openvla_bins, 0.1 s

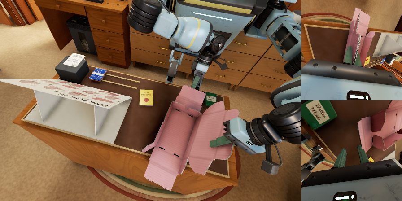R 210 -72 708, -23 82 52, -36 43 -83, 35. L 210 144 470, -52 46 72, -80 -55 -23, 2. Base. Camera 625, 7 -58 -81

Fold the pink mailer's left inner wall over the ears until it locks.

126 133 127 118 124 130 106 129 127 131 122 126 129 1 128 128 128
